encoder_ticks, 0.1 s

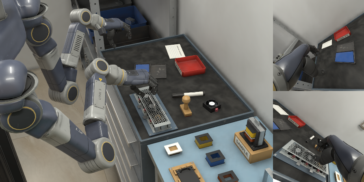R joints -19 36 -57 91 -21 -84 63, 448 160 103, 34 8 -94, 92 20 35, 22, tips 15 29 124, 21 65 125, 4 65 125, -12 66 122, -27 68 109. L joints 33 14 22 121 17 -84 -28, 389 482 153, 23 20 -95, -88 -38 -30, 62, tips 15 -8 124, 24 -85 125, 6 -85 125, -10 -40 66, -21 -39 60. Torso joints 611. Base. Camera 304 -918 928, 8 79 -60, 99 -14 -6
1829,2461,1400,3078,1808,1091,2765,22,15,29,124,21,65,125,4,65,125,-12,66,122,-27,68,109,2423,2211,2295,3423,2245,1092,1730,62,15,-8,124,24,-85,125,6,-85,125,-10,-40,66,-21,-39,60,611,0,0,2048

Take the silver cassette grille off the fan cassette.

1843,2441,1395,3052,1802,1132,2770,22,15,28,124,21,66,126,4,65,125,-12,66,122,-27,68,109,2422,2211,2295,3423,2245,1092,1730,62,15,-8,124,24,-85,125,6,-85,125,-10,-40,66,-21,-39,60,611,0,0,2048
